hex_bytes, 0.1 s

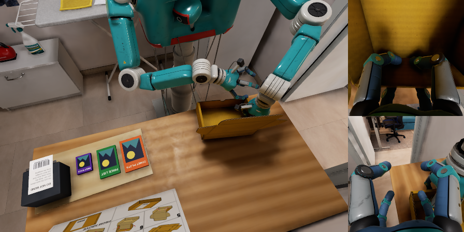R 296 580 463, 94 35 -3, -26 63 -73, 72, tips 0 -43 123, 42 0 123, 0 43 123, -43 0 123. L 319 681 365, 0 100 0, -79 0 62, 11, tips 0 17 117, 19 0 119, 0 -7 118, -7 0 119. Base. Camera 708, -1 87 49, 100 1 0

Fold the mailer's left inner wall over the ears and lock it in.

7D884A88B7D181A7F66E1800800800800800800800800800800800800800800800800800800FFF800800800800800800800800800800800800800800800
